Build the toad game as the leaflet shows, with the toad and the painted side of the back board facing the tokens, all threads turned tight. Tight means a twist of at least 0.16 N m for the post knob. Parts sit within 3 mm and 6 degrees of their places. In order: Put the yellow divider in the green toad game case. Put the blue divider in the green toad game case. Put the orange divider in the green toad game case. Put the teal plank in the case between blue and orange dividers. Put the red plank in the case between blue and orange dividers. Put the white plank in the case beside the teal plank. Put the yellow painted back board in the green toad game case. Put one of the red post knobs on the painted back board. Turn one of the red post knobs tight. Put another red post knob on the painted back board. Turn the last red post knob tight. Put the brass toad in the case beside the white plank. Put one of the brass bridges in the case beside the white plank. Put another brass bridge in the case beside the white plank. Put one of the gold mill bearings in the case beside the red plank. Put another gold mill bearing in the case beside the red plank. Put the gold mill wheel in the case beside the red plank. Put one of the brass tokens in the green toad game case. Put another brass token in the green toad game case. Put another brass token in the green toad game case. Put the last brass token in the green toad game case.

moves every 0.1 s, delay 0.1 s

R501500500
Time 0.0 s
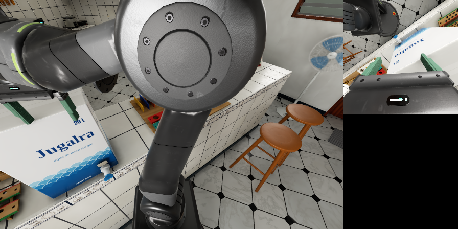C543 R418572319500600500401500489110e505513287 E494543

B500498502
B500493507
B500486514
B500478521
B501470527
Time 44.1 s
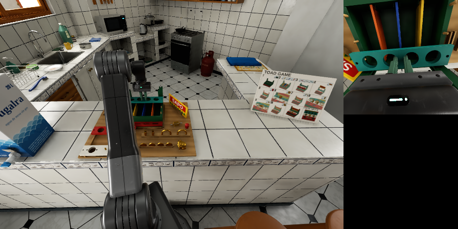C542 R453646445500600500400500498015e454550360 E468542

hold
R499499499
hold
R499501501
R499503503
R499504503
R499505502
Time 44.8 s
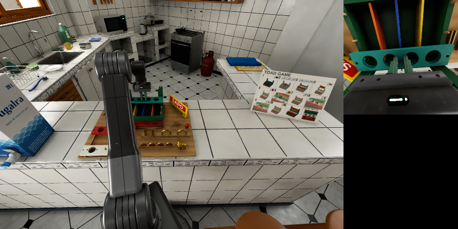C542 R452646446500600500400500498015e453551361 E468542

R499508501
R500510499
R500509498
R500506498
hold
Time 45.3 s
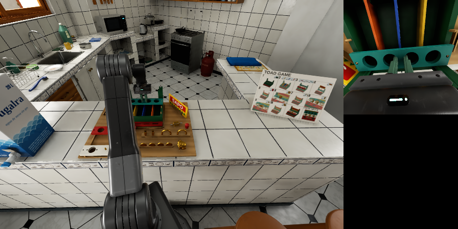C542 R452651447500600500400500498015e453553362 E468542

hold
R500500499500500500513
R500499499
hold
hold
hold
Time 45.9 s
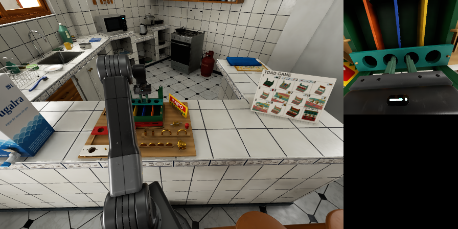C542 R452652447500600500400500498028e453554363 E468542

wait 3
R499499498
hold
R499499498
hold
hold
R499490498
R498481496500498500540
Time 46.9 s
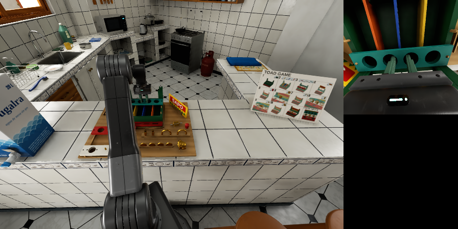C542 R452651447500600500400500498028e453554363 E468542

R492477488500491500540
R485478477500482500540
R476480464500472500538
R469482455500465500500
R464487450500461500500
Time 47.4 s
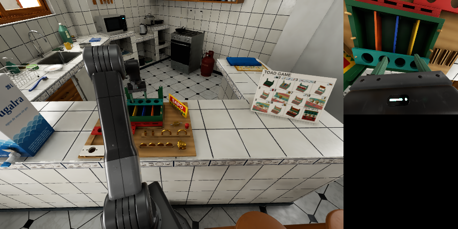C542 R442640433500600500408500460074e450541350 E468542

R463493450500459500500
R462500450500459500500
R462505451500459500500
R463513452499460500500
R464520454499463500500
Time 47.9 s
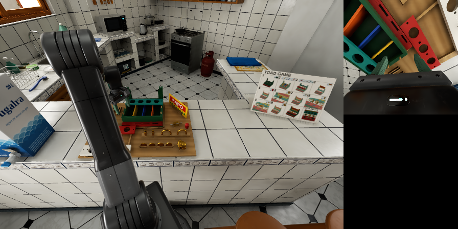C542 R424640410500600500454500411074e444532336 E468542

R468528461500468500500
R474533468500474500500
R484533479500482500500
R491528489500490501500
R497518495
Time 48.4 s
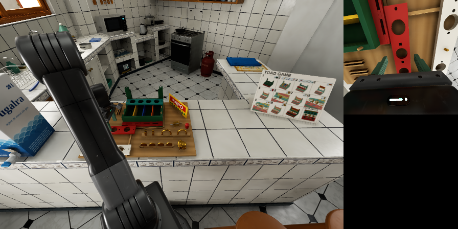C542 R411656394501600500500500400074e435532331 E468542

R500510498
R500504499500500500500
hold
hold
hold
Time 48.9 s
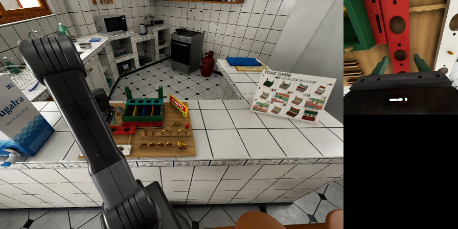C542 R410660393500600500502500400074e433534333 E468542

hold
hold
R501499500
hold
hold
R501500499
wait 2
R501503500
R502508500
R502511499
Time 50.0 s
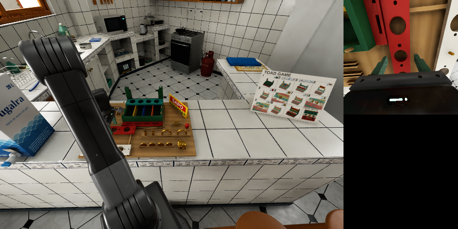C542 R411662394500600500502500400074e432535334 E468542

R501510499
R500507499
R500505499
hold
hold
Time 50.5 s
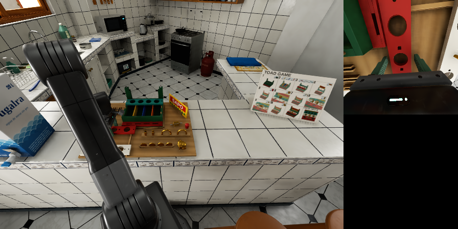C542 R411666393500600500502500400074e431537336 E468542

R501500499500500500460
R501500499500500500460
R501499500500500500460
R500499500
hold
R500499499500500500460
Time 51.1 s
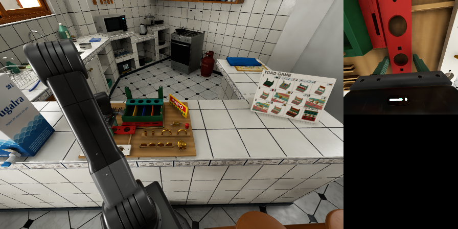C542 R411666394500600500502500400057e431537336 E468542

R500499499500500500490
R501499499500500500490
R501499499501500500490
hold
hold
hold
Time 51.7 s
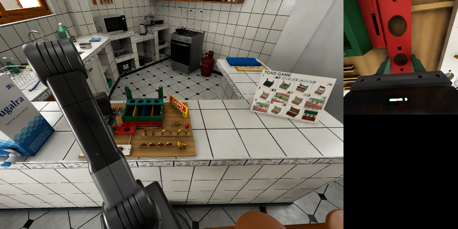C542 R411666393500600500502500400057e431537336 E468542

hold
R500490499
R502478500
R511464504
R521456509
R534457517
R544464523
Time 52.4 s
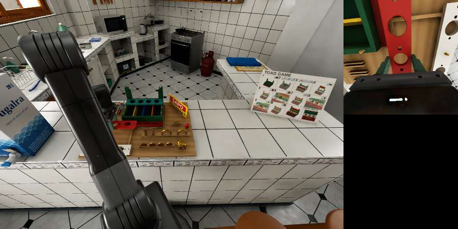C542 R415653396500600501502501400057e438531331 E468542

R551473527
R553482528
R552491529500500500500
R549499528
R539507522
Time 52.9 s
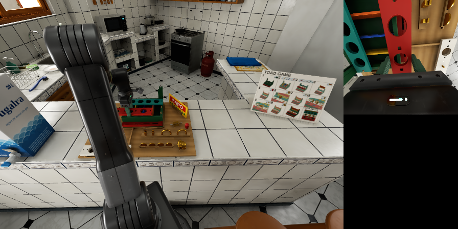C542 R441640410500600500502500400057e451529334 E468542

R526512514
R513511506
R505507502
hold
hold
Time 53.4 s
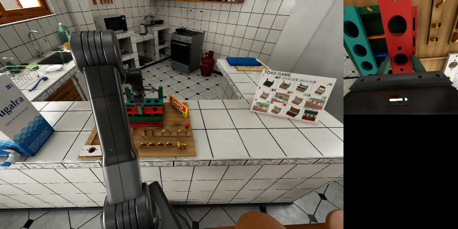C542 R453645417500600500502500400057e455533341 E468542

hold
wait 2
R499499498
hold
hold
R499499499
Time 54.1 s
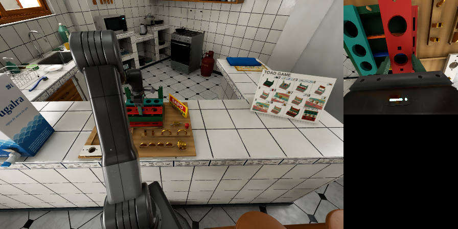C542 R453645417500600500502500400057e455533341 E468542

hold
hold
R500501499
R500504499
R500505498
R500505498
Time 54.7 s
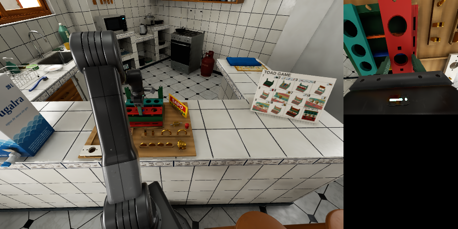C542 R453647417500600500502500400057e455534342 E468542

R500507498
R500510499
R500510499
R500506499
R500502499
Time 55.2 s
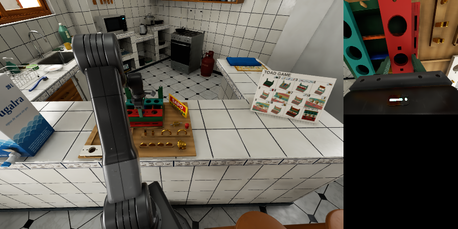C542 R453651417500600500502500400057e454535344 E468542

hold
hold
R500500499500500500513
hold
R500499499
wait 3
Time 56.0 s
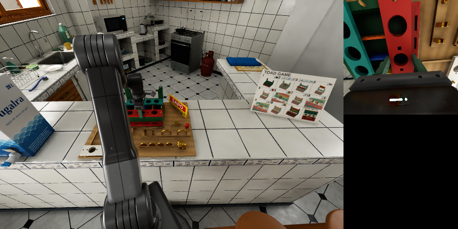C542 R453651417500600500502500400070e454535344 E468542

hold
hold
R500490498
R498481496500501500460
R491477487500507500460
R483480475500514500460
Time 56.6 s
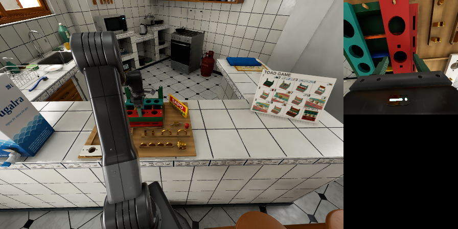C542 R452647416500600500500500400070e454534342 E468542

R475485463500525500500
R469492454500535500500
R466498450500540500472
R466503450500542500500
R466507450500543500500
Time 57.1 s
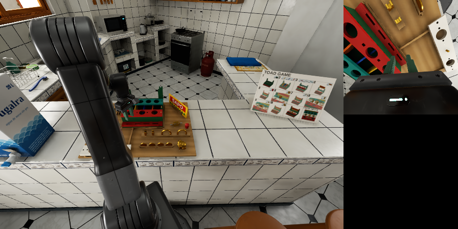C542 R436642392500600500441501420026e450523323 E468542

R466511451500542501500
R467514451500540501500
R468517453499537501500
R470519457499532501500
R474520462499527500500
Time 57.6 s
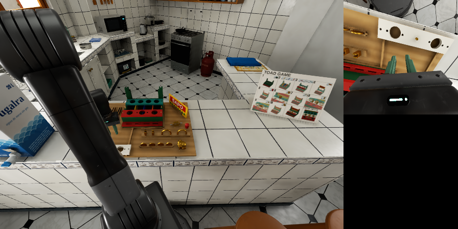C542 R420649370500600500404500471026e445521314 E468542

R480518470500520500500
R486514479500513501500
R492510488500507501500
R497506495
R499503498
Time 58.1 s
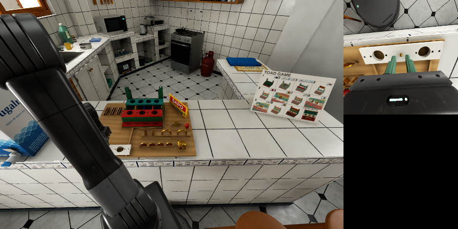C542 R411657358500600500400500498026e437522311 E468542

hold
hold
R501499500
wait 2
R501500500
R502500500
hold
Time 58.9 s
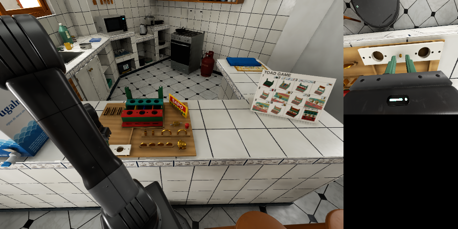C542 R411658358500600500400500498026e437523312 E468542

R501499500
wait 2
R500503498
R500507498
R500510498
R500510499
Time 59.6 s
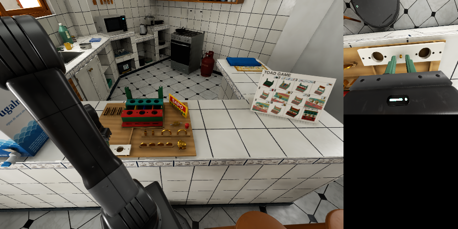C542 R411660358500600500400500498026e435524313 E468542

R500508499
R500505500
hold
hold
R501499499500500500474
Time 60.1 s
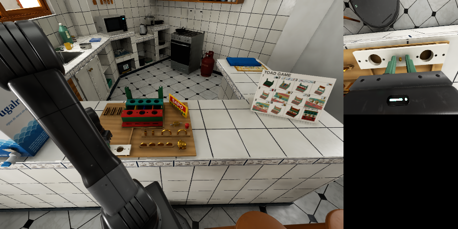C542 R411663358500600500400500498026e433525315 E468542

hold
hold
R501500500
hold
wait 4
R502490502
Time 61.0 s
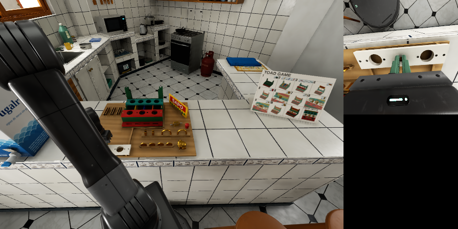C542 R411663358500600500400500498007e433525315 E468542

R505481507
R513474522
R521473537
R527474548
R529476552
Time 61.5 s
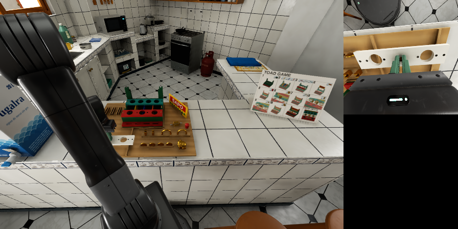C542 R419651372500600500400500498007e443522316 E468542

R530478553
R530479553
R531481554
R531483554
R531486555
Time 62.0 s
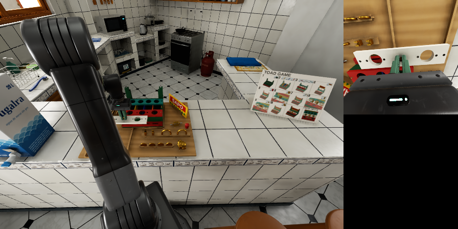C542 R435640401500600500400500498007e449526328 E468542

R531490555
R531495553
R529500550
R524506540
R517510528
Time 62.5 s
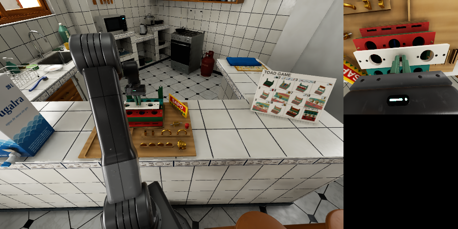C542 R450639428500600500400500498007e454537346 E468542

R509509514
R503506505
R500503500
hold
hold
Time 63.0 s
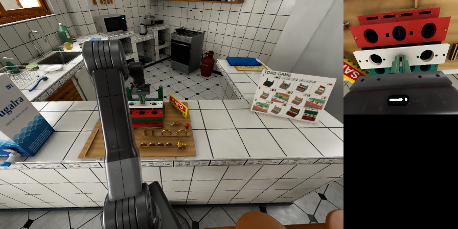C542 R453643432500600500400500498007e454540350 E468542

hold
hold
hold
R499498498
R499498497
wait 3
R500501499
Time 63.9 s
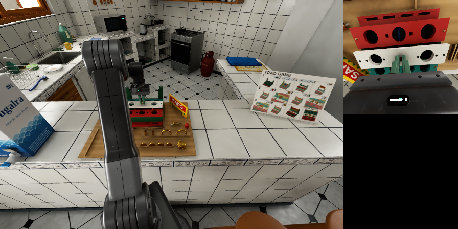C542 R452642432500600500400500498007e454540350 E468542

R500503498499500500500
R500504498
R500505498
R500508498
R500511499
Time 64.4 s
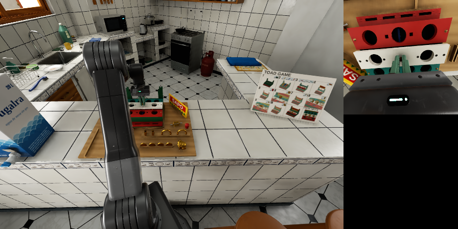C542 R452645432500600499400500498007e454541351 E468542

R500509499
R500506498
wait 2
R500500499500500500513
R500499499
hold
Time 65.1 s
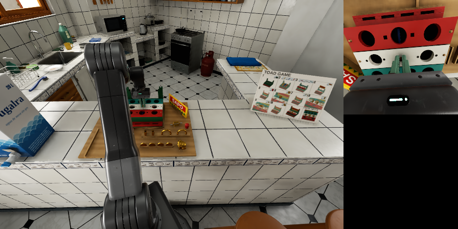C542 R452648432500600499400500498007e454542352 E468542

hold
hold
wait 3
R500489498500500500508
R503480499
R517476501501497500500
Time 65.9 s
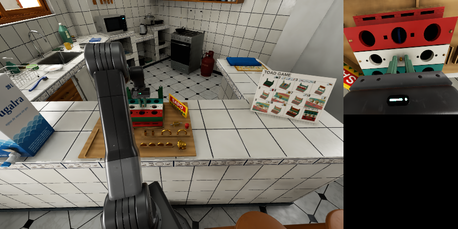C542 R453647432500600499400500498020e454542352 E468542

R533479503500494500500
R547483504500491500500
R555488506500489500500
R559490506500486500500
R560492507500483500500
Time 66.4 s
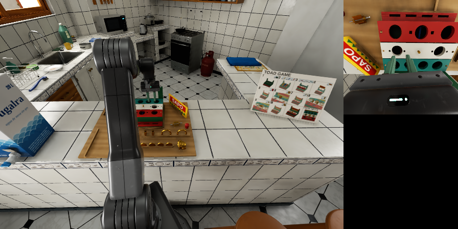C542 R474637435500600499401500483028e466540351 E468542

R560493507500481500500
R559496507501479499500
R555502506501480499500
R549509505500482500500
R537513504500487500500
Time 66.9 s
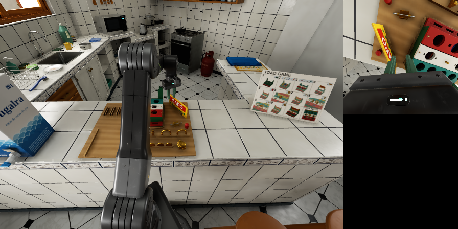C542 R505636439500600500413500450028e480545357 E468542

R525514502501492499500
R513510500
R506506499500499500500
hold
hold
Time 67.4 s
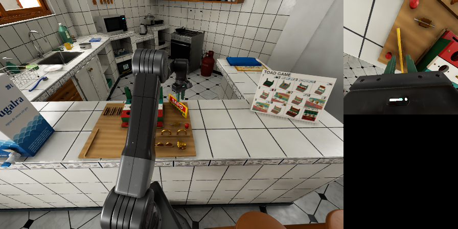C542 R515641440500600500419500441028e484549359 E468542

hold
R499508498
R500518498
R500526499
R500528499
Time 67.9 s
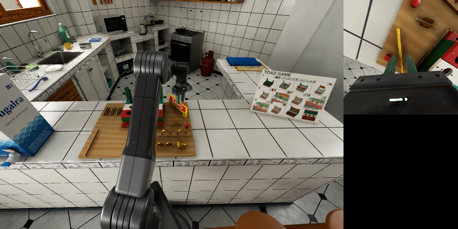C542 R515647440500600500419499441028e484550360 E468542

R499528498
R499524498
R499518499
R500511499
R500504499
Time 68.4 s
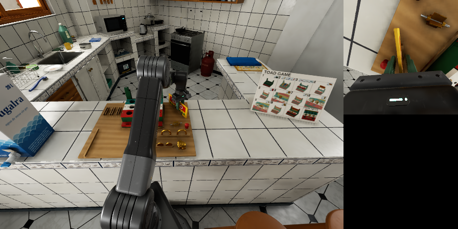C542 R515660440500600500419499441028e485555364 E468542

R500501498
hold
R500499498500500500472
hold
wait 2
R499499499
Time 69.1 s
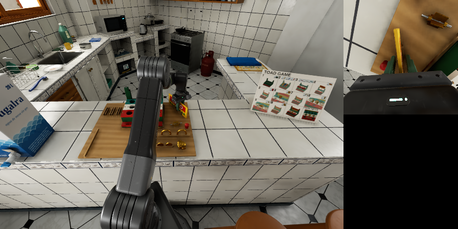C542 R515661440500600500419499441028e485556365 E468542

hold
hold
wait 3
R500491499
R500483499
R500476499
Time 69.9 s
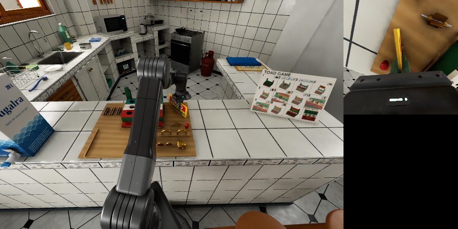C542 R515659440500600499419499441006e485555364 E468542

R499472500
R498460503500499500500
R496449508500498500500
R490441514501495500500
R482442518500492500500
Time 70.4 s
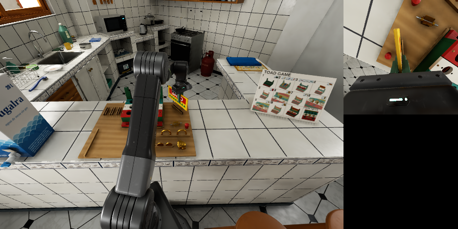C542 R514639443500600500420500439006e483550360 E468542

R472445521500489500500
R464451523500486500500
R455460522500482500500
R447469520500478500500
R441479516501474500500
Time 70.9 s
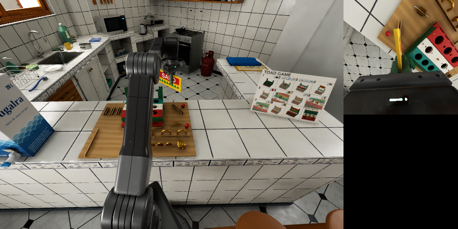C542 R498615454500600499436500423006e476553364 E468542

R438488512501471500500
R439498506500470500500
R444507500500470501500
R457512495500475501500
R471513492500481500500
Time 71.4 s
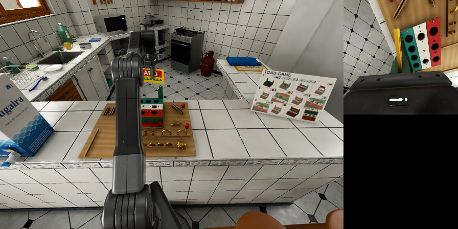C542 R467611459500600500483500401006e461558367 E468542

R485512493500489500500
R493508496500495501500
R498503498
hold
hold
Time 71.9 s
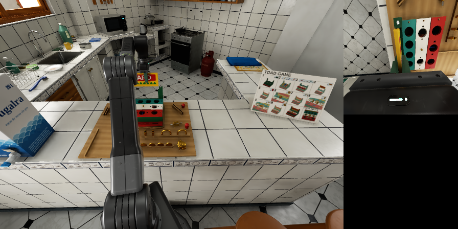C542 R459616457500600499502499400006e457556365 E468542

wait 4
R501501498
R501503498
R501504498
R500503498501500500500
R499503499
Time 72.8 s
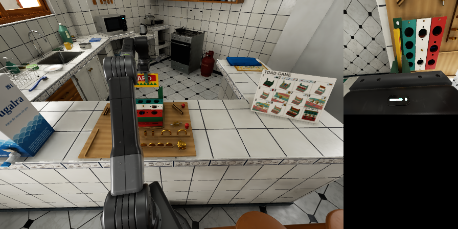C542 R459618457500600499502499400006e457556365 E468542

R499503499
hold
R500500498
hold
hold
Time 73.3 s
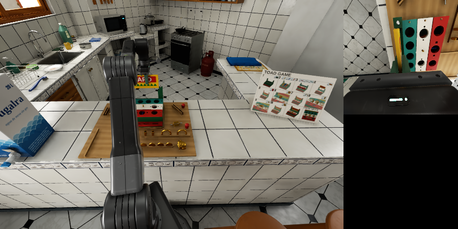C542 R459620457500600500502500400006e457555364 E468542

R499509498
R499520499
R500525499
R500524499
R500525498
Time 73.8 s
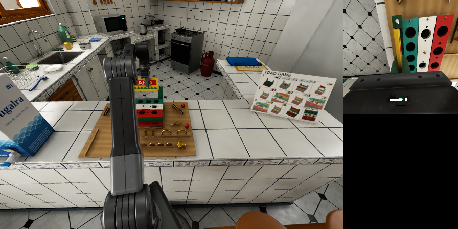C542 R459627458500600500502500400006e457556365 E468542

R499525498
R500525498
R500523498
R500517499
R499511499
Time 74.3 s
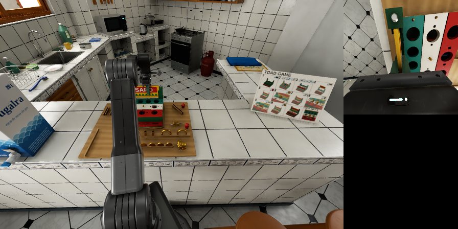C542 R459640457500600500502500400006e457559367 E468542

hold
R500501498
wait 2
R500500498500500500512
R500499498
hold
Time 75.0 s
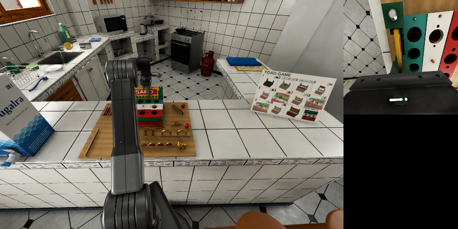C542 R459643457500600501502501400006e457559368 E468542

hold
hold
hold
hold
R499487499
R499475499
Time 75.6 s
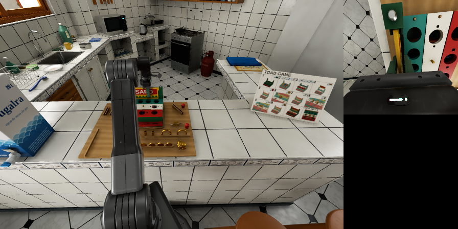C542 R459643457500600500502500400018e457559367 E468542

R500462498
R502457498500500500526
R510458498500498500500
R521467497499496500500
R539476497500492500500
